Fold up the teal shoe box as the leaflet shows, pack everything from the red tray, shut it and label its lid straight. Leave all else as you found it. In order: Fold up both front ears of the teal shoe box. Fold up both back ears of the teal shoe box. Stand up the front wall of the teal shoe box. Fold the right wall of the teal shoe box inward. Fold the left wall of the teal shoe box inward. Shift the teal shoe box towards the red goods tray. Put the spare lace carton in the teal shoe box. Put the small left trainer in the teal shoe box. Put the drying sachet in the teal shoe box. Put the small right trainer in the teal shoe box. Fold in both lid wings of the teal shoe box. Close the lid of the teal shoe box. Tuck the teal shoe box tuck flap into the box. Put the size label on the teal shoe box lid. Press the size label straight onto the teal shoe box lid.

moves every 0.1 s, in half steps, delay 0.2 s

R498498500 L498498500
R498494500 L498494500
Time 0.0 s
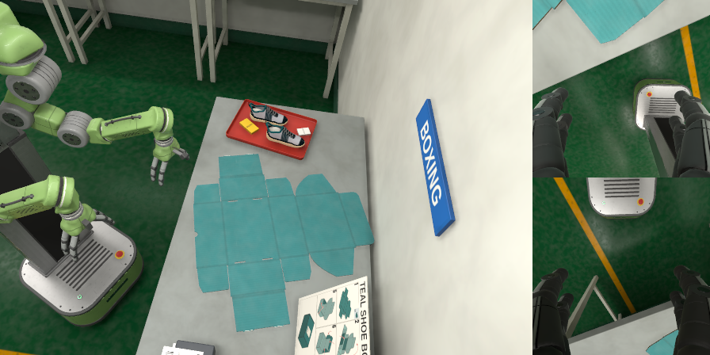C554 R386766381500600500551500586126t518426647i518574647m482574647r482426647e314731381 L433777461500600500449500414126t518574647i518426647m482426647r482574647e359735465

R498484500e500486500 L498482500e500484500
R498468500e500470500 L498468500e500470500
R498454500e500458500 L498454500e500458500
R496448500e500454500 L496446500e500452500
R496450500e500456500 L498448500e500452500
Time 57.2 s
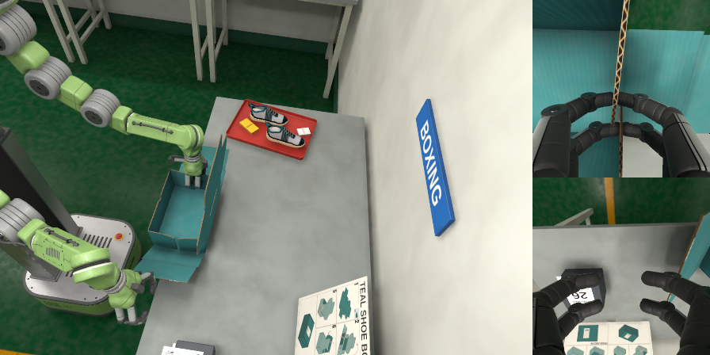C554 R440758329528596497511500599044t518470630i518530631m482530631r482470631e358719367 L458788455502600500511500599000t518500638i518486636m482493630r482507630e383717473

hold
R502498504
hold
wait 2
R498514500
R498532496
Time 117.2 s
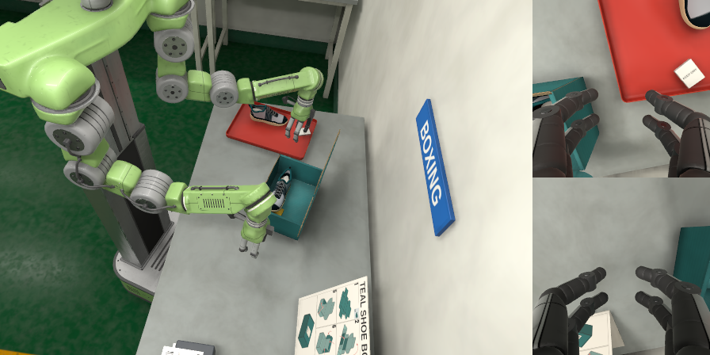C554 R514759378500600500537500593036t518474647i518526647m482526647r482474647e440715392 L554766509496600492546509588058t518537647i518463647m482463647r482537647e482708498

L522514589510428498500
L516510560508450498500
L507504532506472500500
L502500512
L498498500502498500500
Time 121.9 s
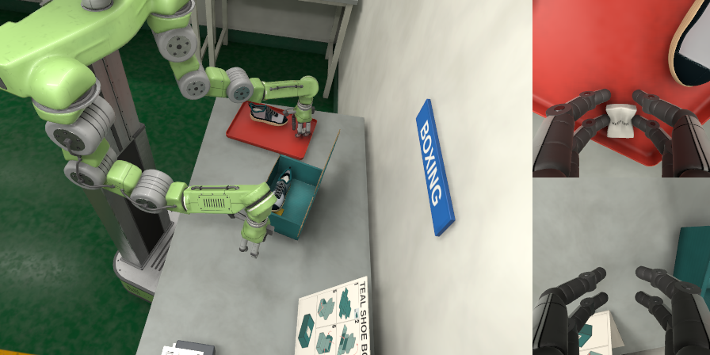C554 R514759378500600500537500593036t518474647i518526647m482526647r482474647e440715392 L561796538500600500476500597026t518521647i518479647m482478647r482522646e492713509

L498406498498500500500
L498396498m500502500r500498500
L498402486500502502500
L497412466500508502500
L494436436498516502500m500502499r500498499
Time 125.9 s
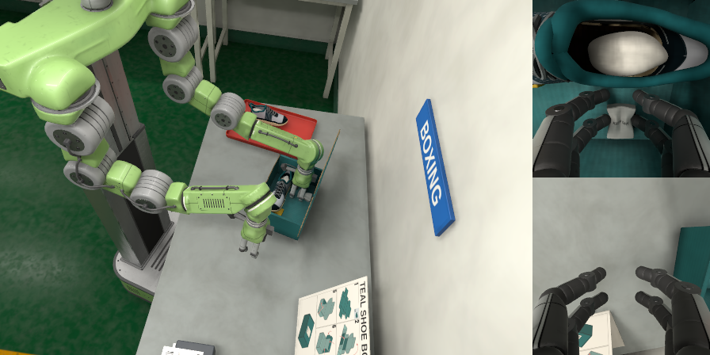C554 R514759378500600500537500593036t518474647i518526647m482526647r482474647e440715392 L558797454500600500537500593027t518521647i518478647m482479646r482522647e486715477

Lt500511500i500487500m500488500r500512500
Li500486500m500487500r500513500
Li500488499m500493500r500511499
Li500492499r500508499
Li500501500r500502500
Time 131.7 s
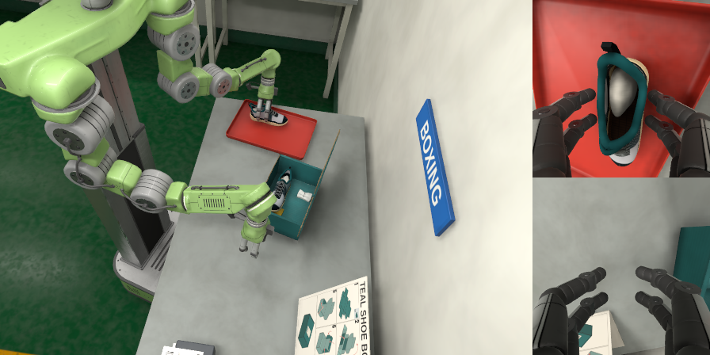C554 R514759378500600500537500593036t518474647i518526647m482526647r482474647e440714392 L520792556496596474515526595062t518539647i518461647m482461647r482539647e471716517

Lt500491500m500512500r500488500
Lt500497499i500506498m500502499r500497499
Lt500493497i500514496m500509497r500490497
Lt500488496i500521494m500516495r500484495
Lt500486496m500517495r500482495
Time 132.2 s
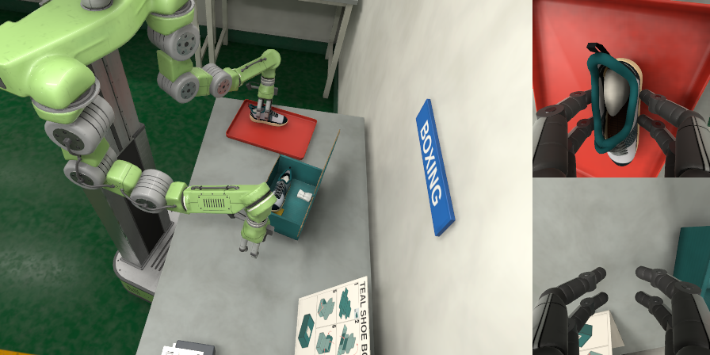C554 R514759378500600500537500593036t518474647i518526647m482526647r482474647e440714392 L520792556496596474515526595047t518530648i518467648m482470647r482530648e471716517

hold
Lm500514496r500483495
Li500517496
hold
hold
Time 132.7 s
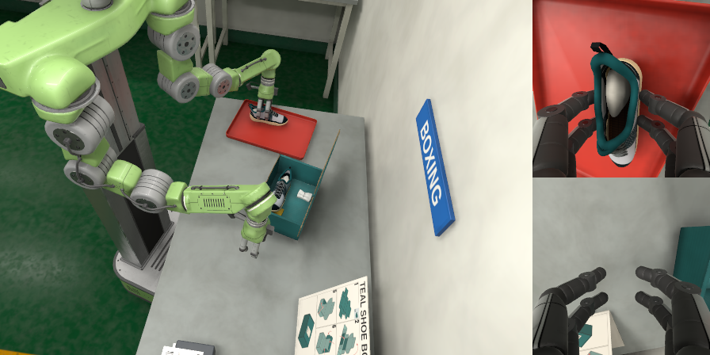C554 R514759378500600500537500593036t518474647i518526647m482526647r482474647e440714392 L520792556496596474515526595041t518528646i518471646m482474646r482528646e471716517

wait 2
L498496498
L498484498
L498466500
L498436500
L498412498
L498398494500498500500
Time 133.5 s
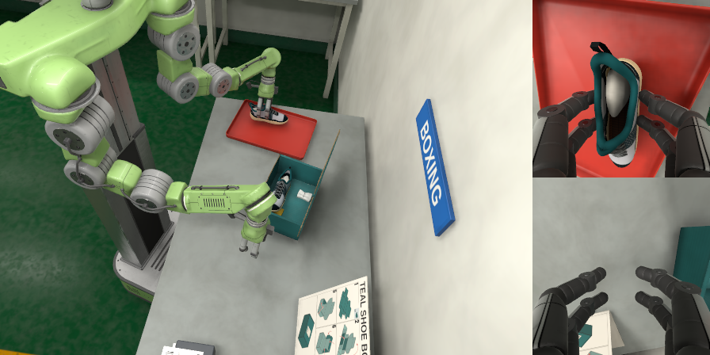C554 R514759378500600500537500593036t518474647i518526647m482526647r482474647e440714392 L520789556496596474515526595041t518528646i518471646m482474645r482528646e471715516

L502400484500496500500
L511422450500484500500
L518450412498470500500e477486451
L523470387498462500500e468506441
L527478379498458500500e464516441
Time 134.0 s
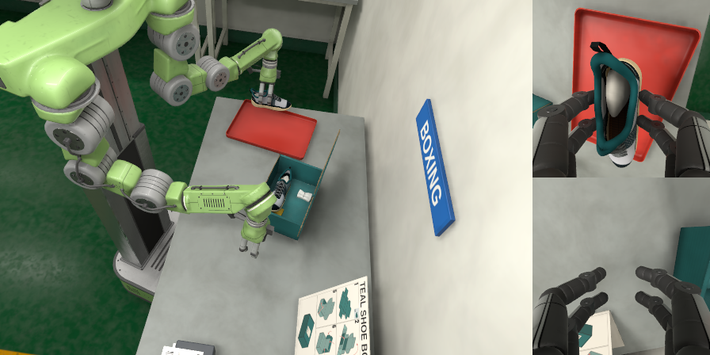C554 R514759379500600500537500593036t518474647i518526647m482526647r482474647e440714392 L522765549499597475507525597041t518528646i518471646m482474645r482528646e467705509

Re502500500 L531486377498458500500e467524447
Re500496500 L535490377498458500500e471520457
L549496385496460500500
L561498394496460498500
L573500400498462498500
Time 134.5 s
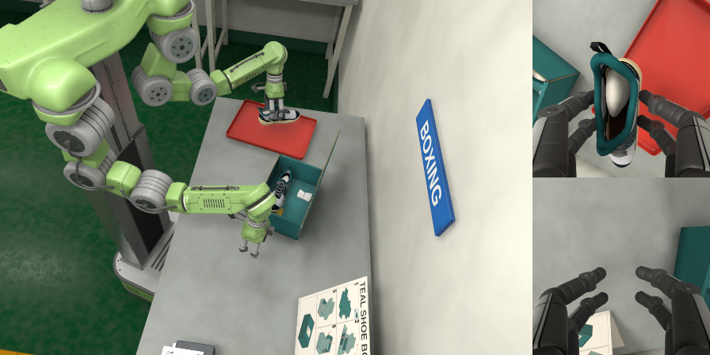C554 R514759378500600500537500593036t518474647i518526647m482526647r482474647e440714392 L530761521507597476475524594041t518528646i518471646m482474645r482528646e460710497

L577500400498464500500
L569500394498464498500
L557502386498464498500
L541502381500464498500
L527500377500464498500
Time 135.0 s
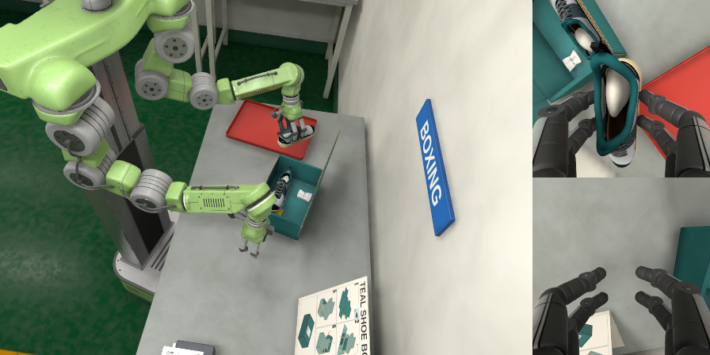C554 R514759378500600500537500593036t518474647i518526647m482526647r482474647e440714392 L549761495514597479445525580041t518528646i518471646m482474645r482528646e464709493

L509498374500462498500
L495500372498462498500
L485502370498462498500
L483502374498466498500
L485500382498472498500
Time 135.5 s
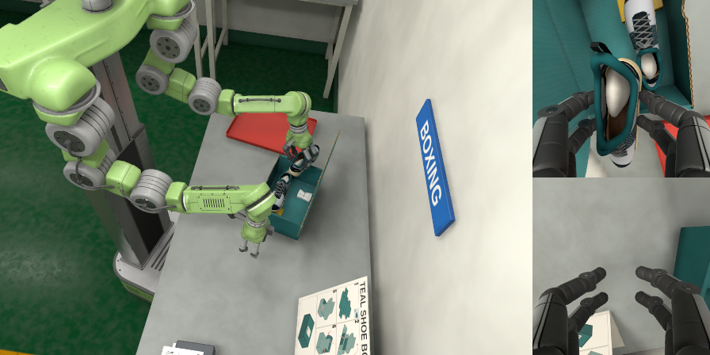C554 R514759378500600500537500593036t518474647i518526647m482526647r482474647e440714392 L555762463520597486422525557041t518528646i518471646m482474645r482528646e466709486

L487502394498480498500
L492500424500486500500
L495498454498492500500
L497498480498496500500
hold
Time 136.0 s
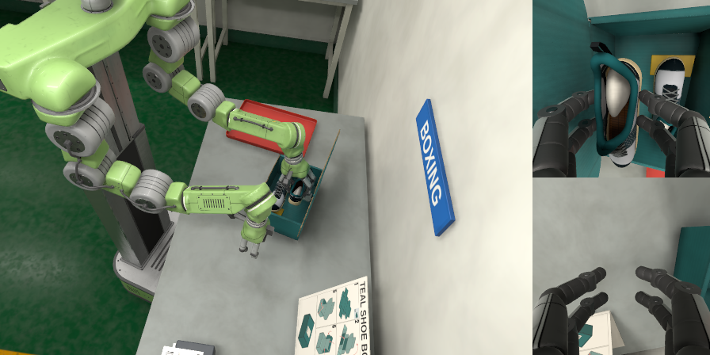C554 R514759378500600500537500593036t518474647i518526647m482526647r482474647e440714393 L552762433524597491410525536041t518528646i518471646m482474645r482528646e470707477

L498498502
hold
L498500500
L498510500
L498526500
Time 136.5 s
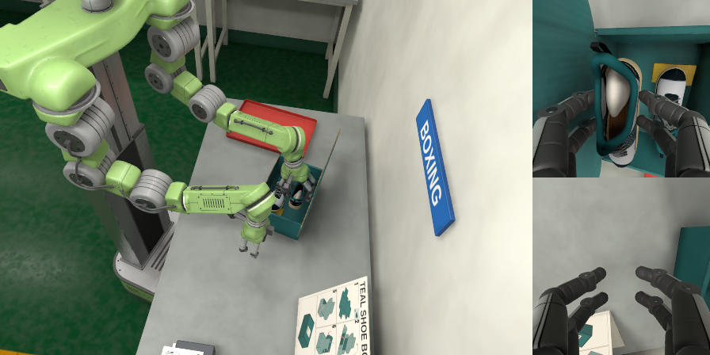C554 R514759378500600500537500593036t518474647i518526647m482526647r482474647e440714392 L552763432524597491410526535041t518528646i518471646m482474645r482528646e470707476

L498550502
L498570502
L498582502
L498582500
L498568500
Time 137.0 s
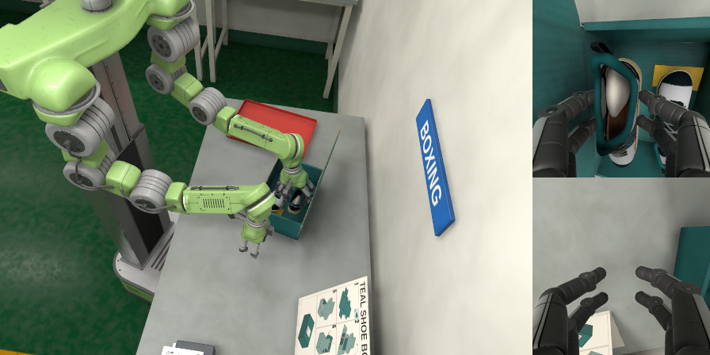C554 R514759378500600500537500593036t518474647i518526647m482526647r482474647e440714392 L552775432524597491410525535041t518528646i518471646m482474645r482528646e470712476

L496552500
L496536500
L496524502
L498510502
hold
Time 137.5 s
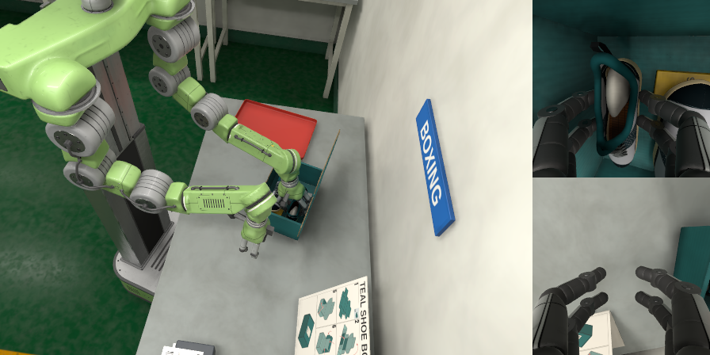C554 R514759378500600500537500593036t518474647i518526647m482526647r482474647e440714393 L552790431524597491410526535041t518528646i518471646m482474645r482528646e471716476

L498500500
hold
L498500500t500491498i500512497m500509498r500488497
Lt500497499i500504499m500503499r500496499
Lt500501500i500499500m500499500r500501500
Lt500501500i500499500m500499500r500501500
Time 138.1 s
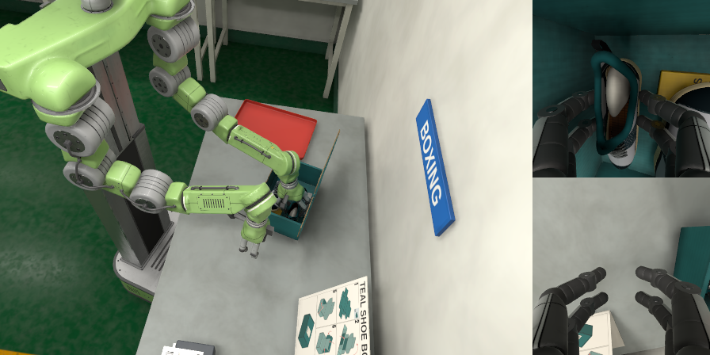C554 R514759378500600500537500593036t518474647i518526647m482526647r482474647e440714392 L552791432524597491410526535041t518528646i518471646m482474645r482528646e471716476

Lt500502500i500499500m500499500r500502500
Lt500502500i500499500m500498500r500502500
Lt500505500i500495500m500494500r500505500
Lt500506500i500493500m500492501r500507500
Li500494500
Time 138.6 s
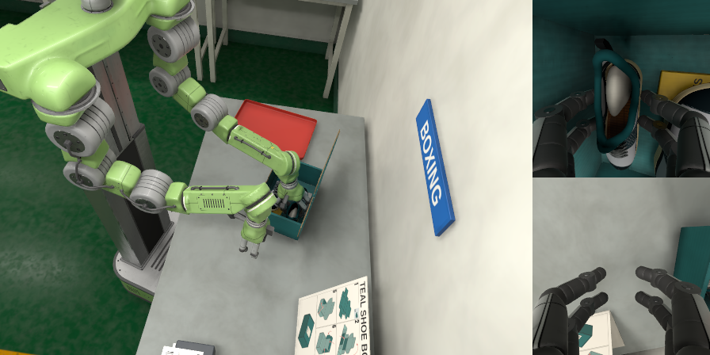C554 R514759378500600500537500593036t518474647i518526647m482526647r482474647e440714392 L552791431524597491410526536047t518531647i518468646m482471646r482531646e471716476

Lt500502500m500496501r500506500
Li500496500
hold
hold
Li500496501r500501501
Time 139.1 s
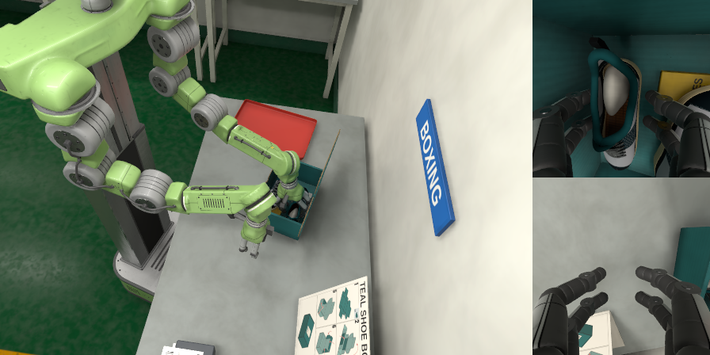C554 R514759378500600500537500593036t518474647i518526647m482526647r482474647e440714392 L552792432524597491410526535057t518537646i518464646m482464647r482538646e471716476

R498498500500498500500 L498496500r500499501
R498496494500486500500 L498486500r500498500
R496494488500472500500 L498468500i500498500
R495490480500456500500 L500440500
R495488476500446500500 L500418502
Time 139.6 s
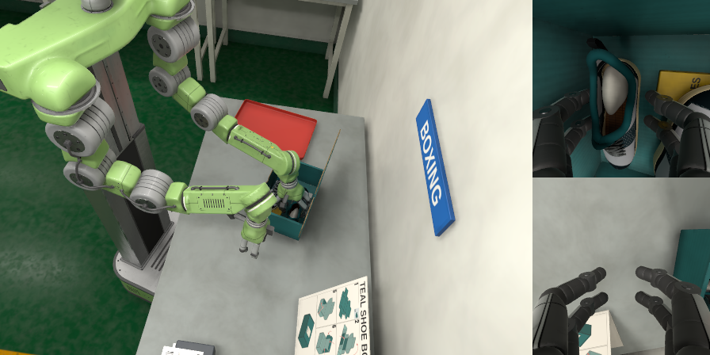C554 R514759377500600500530500595036t518474647i518526647m482526647r482474647e440714392 L552790432524597491410526535060t518537646i518461647m482463647r482538647e471715476

R495488474500442500500 L498408502500506500500i500499500
R495486474500440500500 L498408504502516502500
R495488476500440500500 L498428508504542504500i500502500
R495488474500442500500e506492490 L498450514506568506500
R495486474500442500500e504486490 L496464516506584506500e522492503
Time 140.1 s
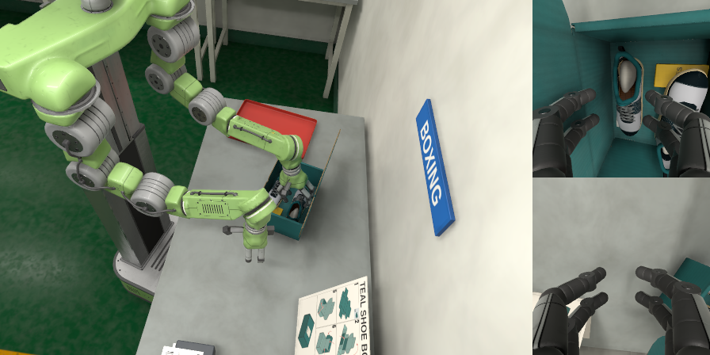C554 R514756372500600500486500599036t518474647i518526647m482526647r482474647e442715390 L552771432524597489412526540060t518537646i518460647m482463647r482537646e470710477

R495486474500440500500e502486492 L496468516504590506500e528498501
R495490476500440500500e504490492 L496474516506592504500
R495488476498442500500e506488492 L498474516508592502500
R495488474498442500500e504484490 L496480514508592502500e520492495
R495488474500442500500e506490490 L496484514508590502500
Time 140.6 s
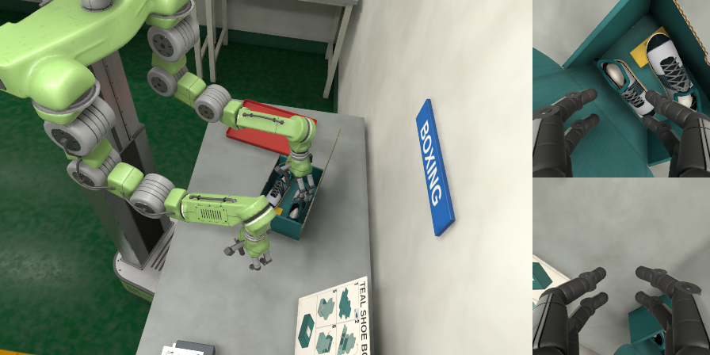C554 R513753364500600501433499574036t518474647i518526647m482526647r482474647e443711387 L551760436507598482469519593059t518537647i518462647m482463647r482537646e476706477

R495488480500450500500e506494490 L496484514508590500500
R496490484500462500500e504494494 L496484514508590500500
R496492492500478500500e504494496 L496484514508590498500
R496498498e500496498 L494486514506590496500
L494486514506592494500
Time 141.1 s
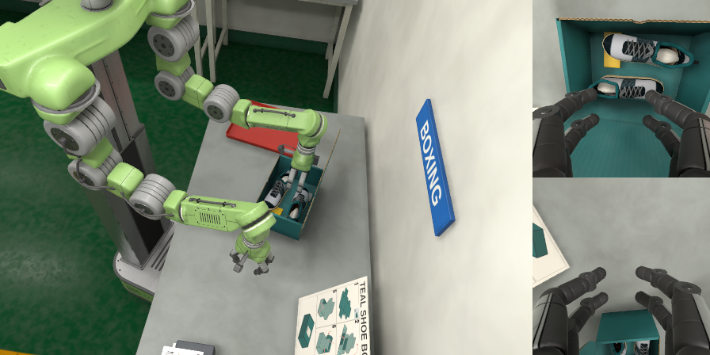C554 R512750358499600500408499539036t518474647i518526647m482526647r482474647e443709385 L550756439495599489548512587059t518537646i518462647m482463647r482537646e483705475

L494484514506592494500
L492488514504590494500
L494488514502590492500
L494488514500590492500
L494488512500586492500e492510504
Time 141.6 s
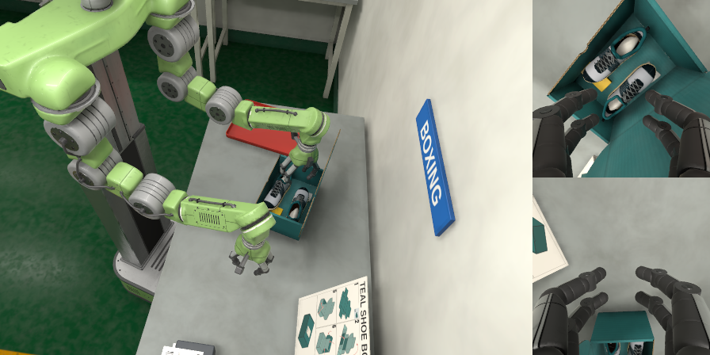C554 R512750358499600500407499538036t518474647i518526647m482526647r482474647e443709385 L549753443494600497595506531059t518537647i518462647m482463647r482537646e483706474

L494490512500568494500e492504504
L494494508502546496500
L496496504500524498500
L498498502500508500500
hold
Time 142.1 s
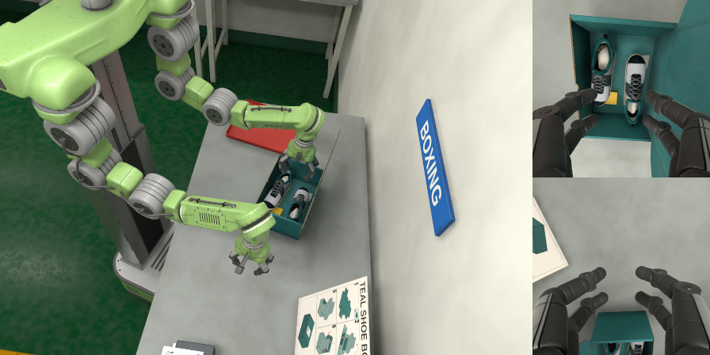C554 R512750358499600500407499538036t518474647i518526647m482526647r482474647e443709385 L549750446500600500594500465059t518537647i518462647m482463647r482537646e480709475

hold
hold
hold
R498498502
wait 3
B499503500
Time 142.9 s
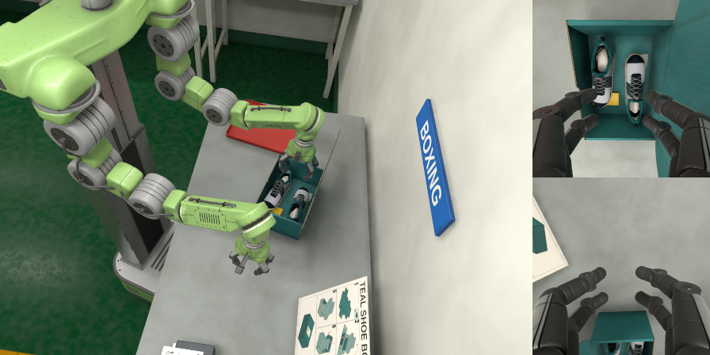C554 R512750358499600500407499538036t518474647i518526647m482526647r482474647e443709385 L549750446500600500593500462059t518537647i518462647m482463647r482537646e480709475

B494513501
B488527501
B483540502
B479549503
B476554504
B475556503
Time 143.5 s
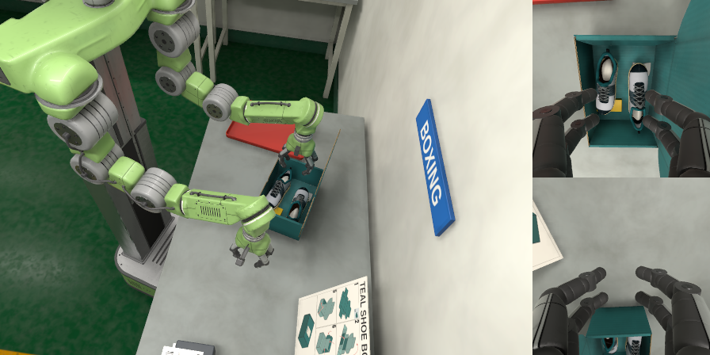C554 R512751371499600501407499538036t518474647i518526647m482526647r482474647e443709402 L548750459500600501593501462059t518537647i518462647m482463647r482537646e480709493

B477552502
B481544502
B486533502
B492519501
hold
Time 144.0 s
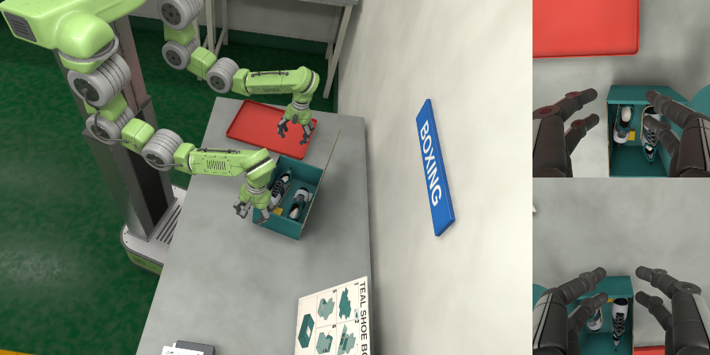C554 R512750402499600500407499537036t518474647i518526647m482526647r482474647e443709426 L548750490499600499593500463059t518537647i518462647m482463647r482537646e479709517

hold
hold
R498498500
hold
hold
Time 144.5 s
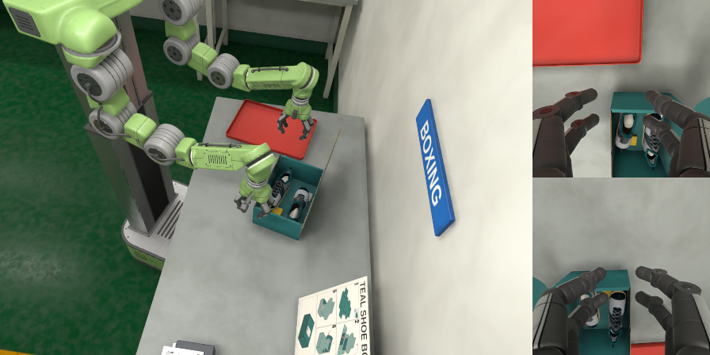C554 R513751405499600501407499536036t518474647i518526647m482526647r482474647e443709431 L548750493499600500593501463059t518537647i518462647m482463647r482537646e479709522

hold
hold
hold
hold
R506490494 L506490496498500500500t500498500i500502500m500502500r500498500
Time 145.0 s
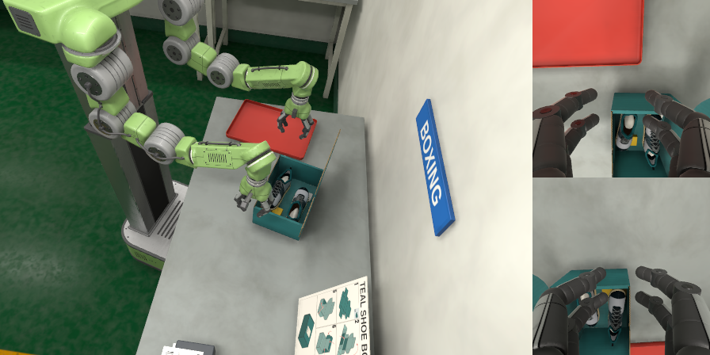C554 R513750406499600500407499536036t518474647i518526647m482526647r482474647e443709431 L547750494500600500593500464059t518537647i518462647m482463647r482537646e479709522

R518480492502500498500 L518480494t500493500i500508500m500507500r500493500
R538462485506500496500 L538462489494500502500t500493500r500492500
R553450479508500496500e528480483 L554450483492500504500t500496499i500507499m500507499r500494499e558444484
R563438470510500496500 L563438476490500502500t500499500i500502500m500502500r500499500
R569436468512500498500e567418460 L567434474490500502500t500496500i500505500m500505500r500496500e538466491
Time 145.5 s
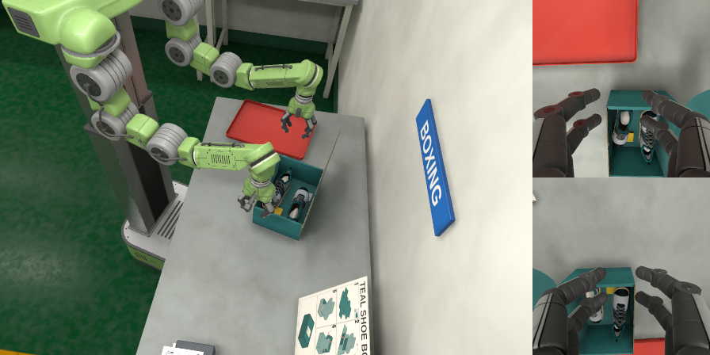C554 R517746404500600502407500536036t518474647i518526647m482526647r482474647e447705429 L552746492499600498593500463048t518532647i518467647m482468647r482533646e484706521

R569432466510500496500 L569432474490500502500t500496500i500506499m500506500r500495500
R567432468510500494500e535456479 L571434474490500504500t500499500i500502500m500502500r500499500e578420482
R571446472508500494500e569440462 L569446470490500504500t500498500i500503500m500503500r500498500e578424480
R577464476506498498500 L569464466t500493499i500509498m500509498r500491498
R572494484 L563494462496498498500t500499500i500503500m500503500r500498500
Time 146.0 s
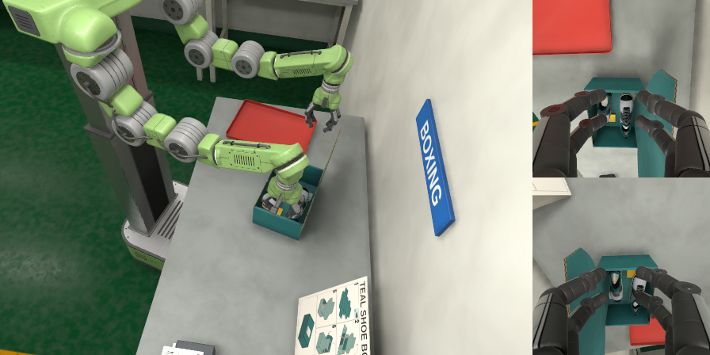C554 R537729395505599512407500536036t518474647i518526647m482526647r482474647e468685417 L572729484494599488593501463038t518528646i518474646m482474646r482527646e506685515

R560524492 L549524463i500498500m500498500
R536550505500500496500 L521550471498500498500t500503501i500495501m500495501
R514558514 L499558480r500502501
R498554516 L488554488
R496534512 L490534494
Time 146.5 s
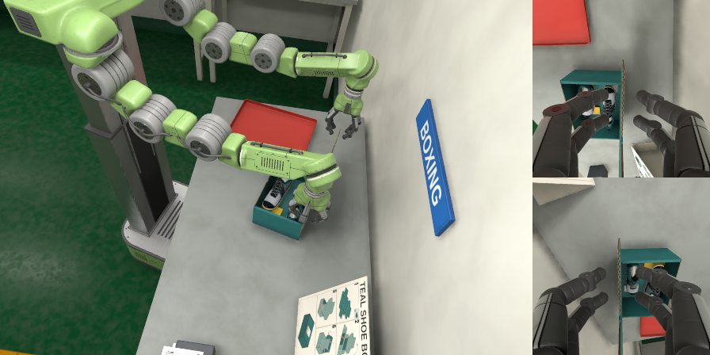C554 R553731392504599515406499535036t518474647i518526647m482526647r482474647e479679414 L585731476493599486593501464035t518526646i518476646m482476646r482525646e516680511

R496518508 L492518498
hold
hold
hold
hold
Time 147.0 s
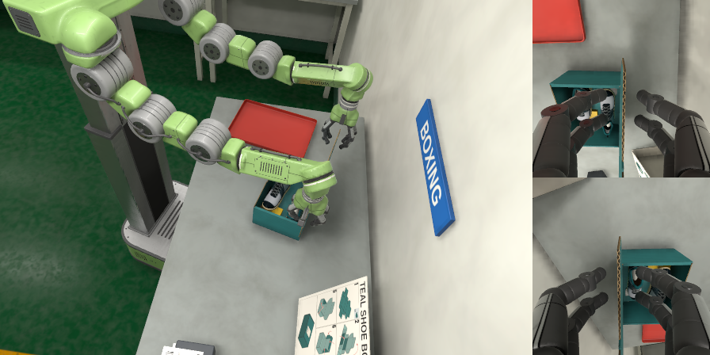C554 R553740395505599515406500535036t518474647i518526647m482526647r482474647e478684415 L584740474494599485593500464036t518526647i518474646m482474646r482526647e515685510

hold
R494496502 L494496504
R492496502 L494496504
hold
hold
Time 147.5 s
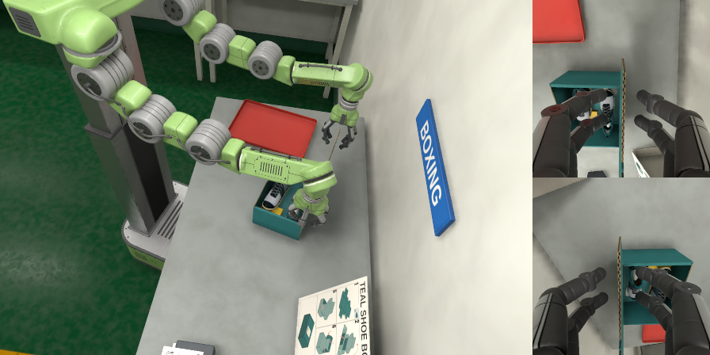C554 R553739395506599515406500535036t518474647i518526647m482526647r482474647e478684415 L584740474494599485593500464036t518526647i518474646m482474646r482526647e514686510

hold
Rt500505500i500495500m500494500r500506500 Lt500495500i500505500m500505500r500495500
hold
R496498502t500505500i500495500m500494500 L494498502t500495500r500495500
Rt500505500i500495500m500494500r500506500 Lt500495500i500505500m500505500r500495500
Rt500505500i500495500m500494500r500506500 Lt500495500i500505500m500505500r500495500
Rt500505500i500495500m500494500r500506500 Lt500495500m500505500r500495500
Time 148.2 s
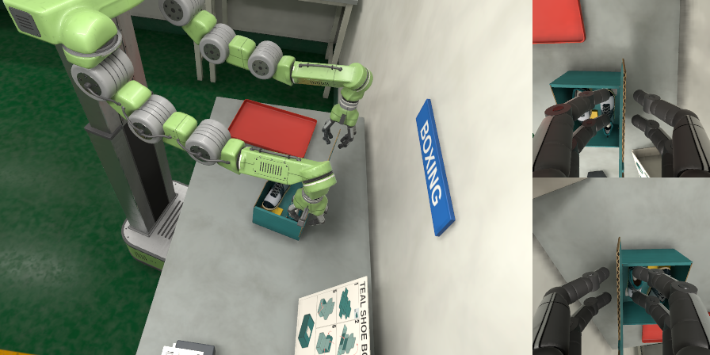C554 R553740395506599515406500535027t518479647i518522647m482521647r482479647e478685415 L584740474494599485593500464027t518522647i518479646m482479646r482522647e514686510

Rt500505500i500495500m500494500r500506500 Lt500495500i500505500m500505500r500495500
Rt500505500i500495500m500494500r500506500 Lt500495500i500505500m500505500r500495500
Rt500505500i500495500 Lt500495500i500505500m500505500r500495500
Rt500502499i500497499m500496499r500503499 Lt500496500i500505500m500505500r500495500
Rt500508497i500488496m500488495r500512495 Lt500495498i500507497m500507497r500492497
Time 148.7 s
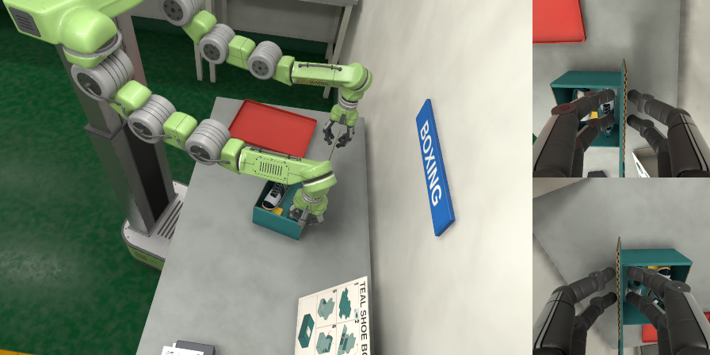C554 R553740395505599515406500535013t518486647i518515647m482513647r482487647e478685415 L583740474494599485593500464013t518514647i518485647m482485647r482515647e514686510

Rt500501500i500498500m500499500r500501500 Lt500499500i500501500m500501500r500498500
Rm500502501 Li500501500m500500501
Rt500499500i500501500m500498499r500502499 Li500498501m500498501
Rt500503498i500494497m500492496r500508496 Li500500501
Rt500500501i500501500m500501500r500499500
